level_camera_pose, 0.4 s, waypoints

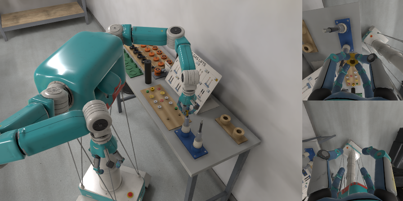R -149 683 450, 0 100 0, -92 0 39, 62, tips 0 -38 123, 38 0 123, 0 38 123, -38 0 123. L 170 862 860, 0 100 0, -44 0 -90, 21, tips 0 16 123, 17 0 122, 0 -18 123, -17 0 123. Base. Camera 1120, -1 67 74, 100 1 0
R463671363500600500408500539062t500500500i500500500m500500500r500500500 L543715465500600500456500410021t500500500i500500500m500500500r500500500 B500500500

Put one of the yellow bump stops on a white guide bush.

Rm500501500 L562709453501600500456500410006t500489494i485500493m500517491r516500492
